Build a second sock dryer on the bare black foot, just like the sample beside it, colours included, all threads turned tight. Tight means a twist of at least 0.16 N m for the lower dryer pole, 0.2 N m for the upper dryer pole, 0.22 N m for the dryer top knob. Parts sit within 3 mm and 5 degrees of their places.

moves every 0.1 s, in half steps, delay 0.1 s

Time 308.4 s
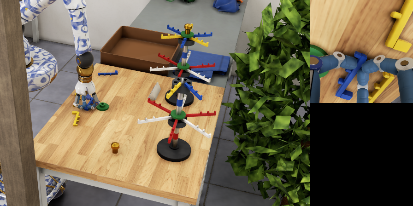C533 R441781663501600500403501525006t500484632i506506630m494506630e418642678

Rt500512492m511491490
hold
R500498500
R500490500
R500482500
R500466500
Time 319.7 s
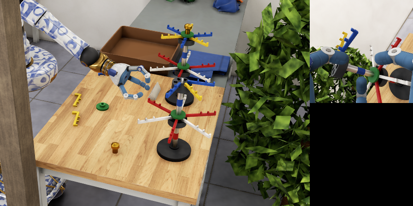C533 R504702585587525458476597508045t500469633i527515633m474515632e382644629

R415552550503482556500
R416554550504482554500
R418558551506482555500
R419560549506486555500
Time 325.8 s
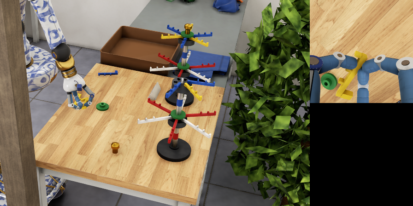C533 R445753625540590482409541500006t500484633i507506630m495506630e383626654

R559436475475510447500
R559438475477512449500
R559438475477516449500
R561438475477522449500
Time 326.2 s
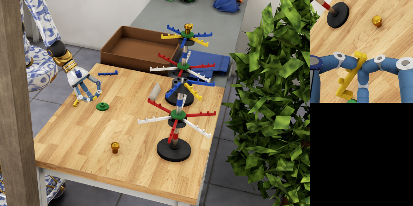C533 R458738619568564464430572495006t500484633i507506630m495506630e379626653

R566438474476524451500
R568438473476528453500
R568438471477534456500
R572436472481540459500
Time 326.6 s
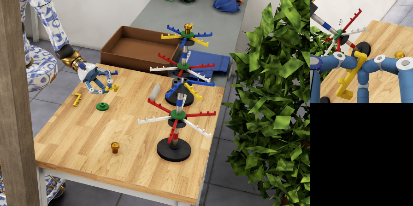C533 R472723612576529442458591491006t500484633i507506630m495506630e389631649

R574436474484542461500
R574438474488546464500
R576440474493550470500
R576442474498550475500
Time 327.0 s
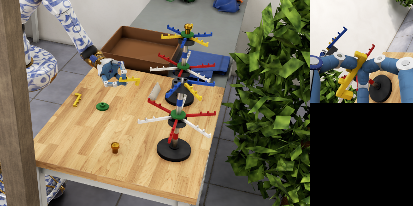C533 R487708605559502419483598490006t500484633i507506630m495506630e403640650

R571446475501548480500
R569452477506548483500
R564458480509544488500
R557466483510538492500
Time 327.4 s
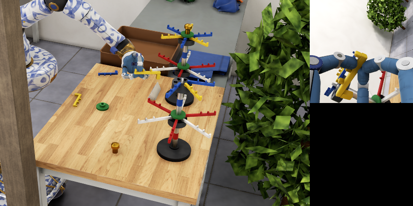C533 R501695599525496403496600495006t500484633i507506630m495506630e418652654

R551476485510532494500
R538490488509524496500
R524504493504514499500
R511504496502506500500
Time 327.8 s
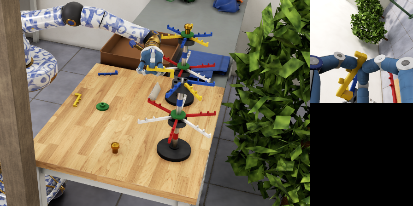C533 R510690595499504400500600504006t500484633i507506630m495506630e431669660

R504502499
hold
hold
R507506497504496499500
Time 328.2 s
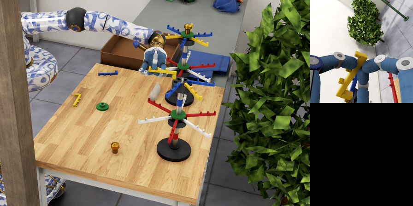C533 R511691595497505400500600505006t500484633i507506630m495506630e433674662

R513510495509494498500
R509510496508496500500
R504508499
R500506500
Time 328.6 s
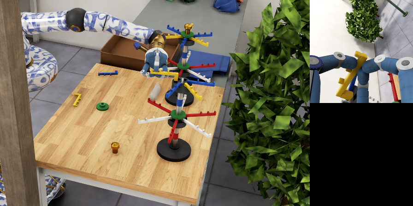C533 R513693594499510400500600510006t500484633i507506630m495506630e433674662

R500506500
R500508500
R500510502
R500506502
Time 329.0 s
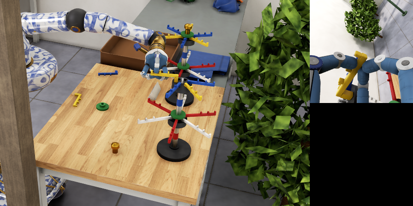C533 R513694594500510401500599510006t500484633i507506630m495506630e434675662

hold
hold
R500500500
hold
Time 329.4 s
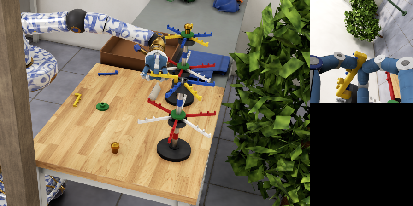C533 R513695594500510401500599510006t500484633i507506630m495506630e434675662

hold
hold
R500506502502502499500
R499516504504504499500
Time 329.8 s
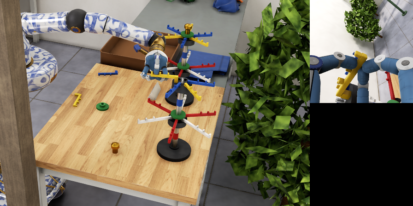C533 R513695594499510401500599510006t500484633i507506630m495506630e434675662

R501520504500504500500
R500520498496498499500
R500512484497480497500
R498504465499462498500
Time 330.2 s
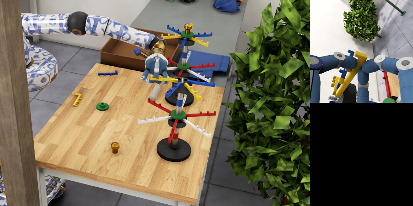C533 R514700594500510400501600510006t500484633i507506630m495506630e435678662

R499502451500448498500
R507502444500438498500
R514502440503430497500
R522502439505426497500
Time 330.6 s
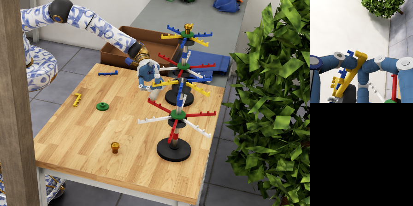C533 R516699584540508409499600508006t500484633i507506630m495506630e421660649

R530502450504428499500e425490425
R535502457502430499500e433520419
R535502465502438499500
R528502476502450499500
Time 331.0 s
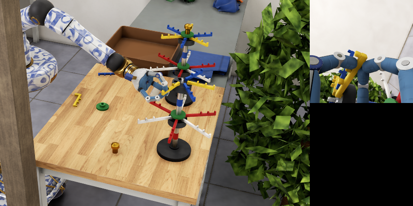C533 R524700574580509440496600509006t500484633i507506630m495506630e405657633

R511500486500476498500e470542452
R497498495499500498500e489512485
R494498501e498498500
R496498499500502500500e500498500
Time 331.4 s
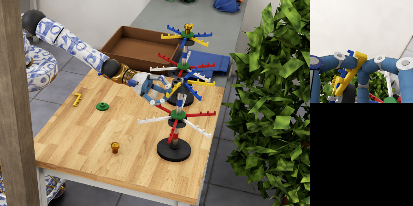C533 R526700573587508451495600509006t500484633i507506630m496506630e400664624

hold
hold
Rt500509494i492494494m508493493
Rt500503498i497498498m503497498
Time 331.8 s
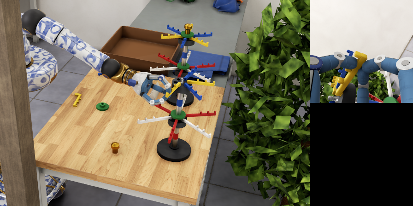C533 R526700572587509451495599509006t500484633i507506630m495506630e399663624

R500500498t500499500i501500500m499500500
Rt500498500i501501500m499501500
Rt500498500i502501500m498501500
Rt500498500i502501500
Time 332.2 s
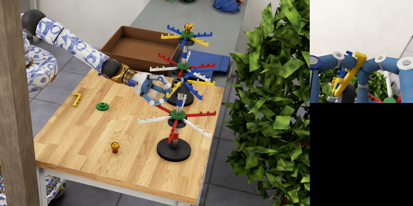C533 R526700572587509451495599509009t500483633i508507630m494507631e400664624

Rt500495500i506503500m494503500
Rt500490500i511505502m486506501
Rt500487500i515507502m482508501
Rt500491501i513506502
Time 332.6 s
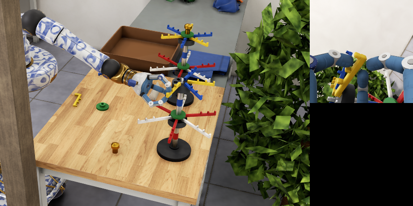C533 R526700572587509451495599509024t500475633i515510631m486510631e400664624

Rm491504501
Rt500499500
hold
Rt500501499
R500502500m499500500
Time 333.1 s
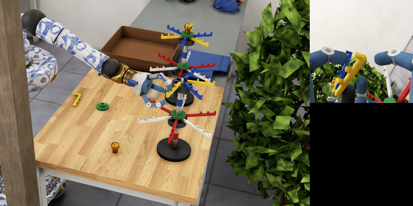C533 R526700572587509451495599509045t500469633i526515633m474516632e400664624

hold
hold
hold
R486498507
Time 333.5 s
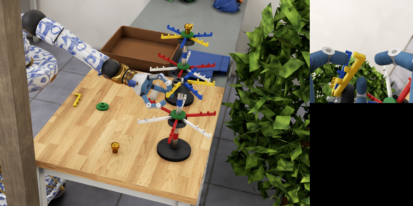C533 R526701572587509451495599509045t500470633i526515633m474516632e400664624

R472498516
R453496526
R442490536
R441482552506500499500
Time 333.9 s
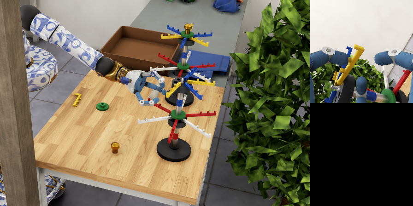C533 R519700576587509451495599509045t500470633i526515633m473516632e395659624

R447478568514500501500
R457484589524500503500
R465494605532502503500
R472506613538502505500
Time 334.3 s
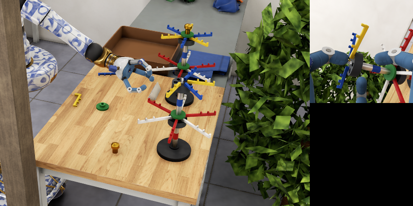C533 R508697593587515452495597522045t500470633i526515633m473516632e385646629

R476512613537502509500e486454544
R478516614537502511500
R480520614538504513500
R480524612538504515500
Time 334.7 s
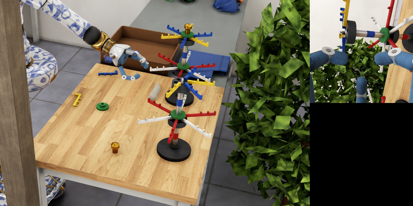C533 R503700618584532457491587548045t500470633i526515633m473516632e382636639

R477526610535504516500
R476530605533504518500
R474532605530504519500
R473532600528506519500
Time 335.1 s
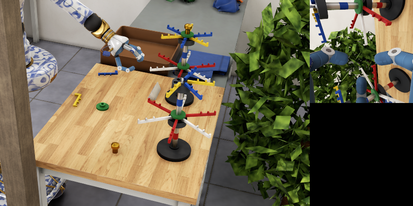C533 R498707642578552466483571569045t500470633i526515633m473516632e383628651

R469532598526506520500
R467536597526504522500
R465540597525506524500
R463540596523506524500
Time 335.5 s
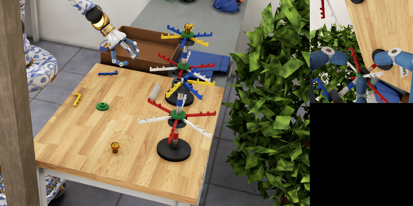C533 R491715664568568475477553582045t500470633i526515633m473516632e384624661

R459542597521506525500
R457546597521506525500
R455548596518506527500
R454550594516506526500
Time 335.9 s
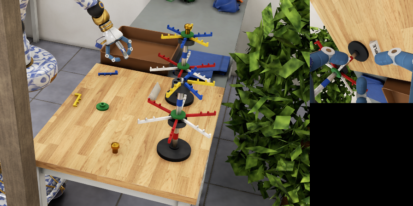C533 R481725686554583484474535590045t500470633i526515633m473516632e389625664

R454550594516506526500
R452552592515506526500
R450554591512506527500e563538504
R449554589510506527500e566544509
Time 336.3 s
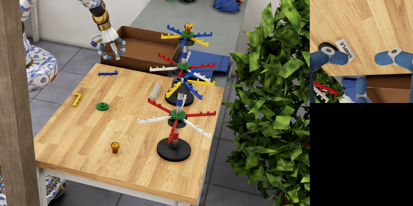C533 R470737707536593491473519594045t500470633i526515633m473516632e399630665

R449556587510508527500
R452560585508508527500
R450564585506506526500
R450568581507506524500
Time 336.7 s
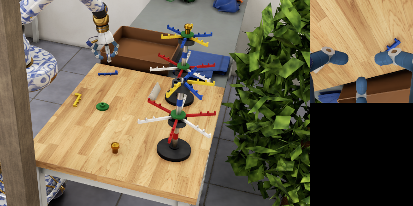C533 R459750727516599496476508597045t500470633i526515633m473516632e414640670

R456570574505506522500
R467566554505504515500
R480556534504502511500
R490532516
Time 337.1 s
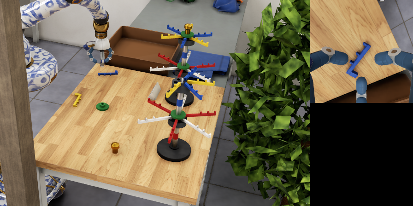C533 R450765741501600499479501598045t500470633i526515633m473516632e426652680

hold
hold
hold
hold
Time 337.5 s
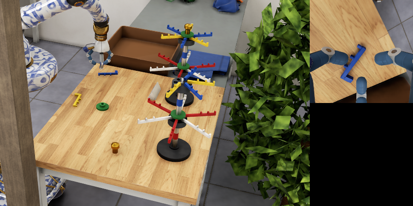C533 R449768742500600500479500598045t500470633i526515633m473516632e429655682

hold
R506510508500506498500t500503500i496497500m504497500
R513520513503512497500e512516511
R510530511t500504500e514522509
R501534502t500503499i498499499m502499499e512522509
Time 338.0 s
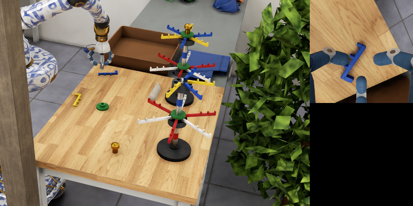C533 R451770744501600500483500599040t500472633i524514633m476514632e430657683

R500538500t500507497i493496496m507496496e512522511
R500538500t500500499i498499499m502499499e512522511
R500532500t500503498i493496497m506497497e510518509
R500522498t500498502i503502502m498502502e507512506
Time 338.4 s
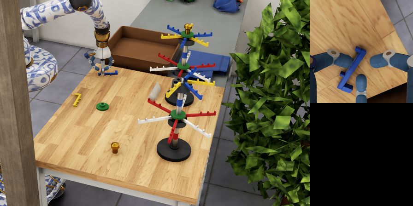C533 R451778744501600501484499599028t500477631i519511630m481511630e433662685

R500510500e503506503
Re500502502
hold
Rm499500501
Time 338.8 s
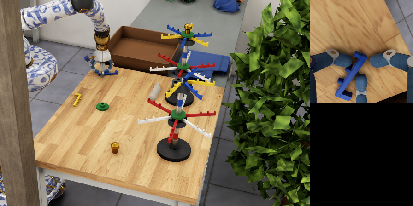C533 R451781744501600501484499599032t500476632i521512632m479512632e434664686

Rt500503501i498499501m501499501
Rt500506501i496498501m503498501
Rt500505500m504497500
Rt500504500i496498500m504497500
Rt500503500i496497500m504497500
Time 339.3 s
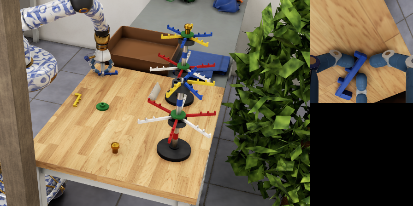C533 R451781744501600501484499599026t500480633i519511633m481511633e433663686

Rt500503500i496497500m504498500
Rt500503500i496497500m504498500
Rt500504500i496498500m504498500
Rt500499500i496498500m504498500
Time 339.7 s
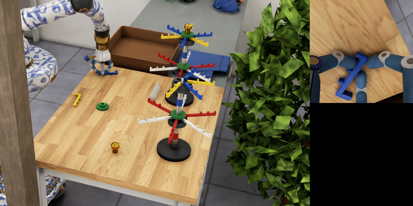C533 R451781744501600501484499599017t500483633i514508632m486508632e433664686

Ri501500500m504497500
Ri501500500m504497500
Rm504497500
Rt500501500i499500500m500499500
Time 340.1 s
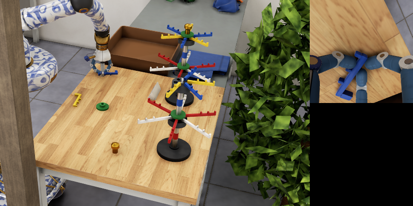C533 R451781744501600501484499599014t500482633i513507632m489506633e433663686

Rt500506497i493496496m505497496
Rt500510494i487493491m510494491
Rt500513492i485491488m514491487
Ri490492491m511491489
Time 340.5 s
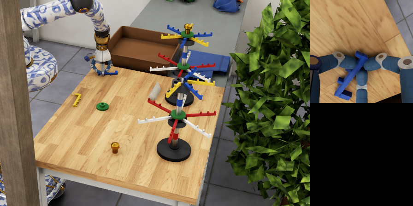C533 R451781744501600501484499599008t500484632i509506630m493506631e433664686

Rt500512493i490492492m511491491
Ri490492491
hold
hold
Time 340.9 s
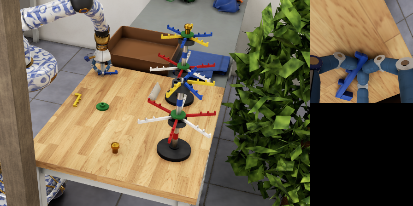C533 R451781744501600501484499599005t500485632i507506630m495506630e433664686

R500492500
R500482500
R500466500
R501452496498500500500
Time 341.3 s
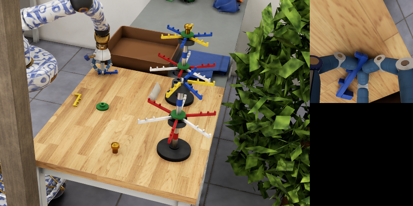C533 R451780744501600501484499599005t500485632i507506630m495506631e433662685

R510442476495502497500
R521436452489504495500
R529434429483504494500e468456468
R533434417479506493500
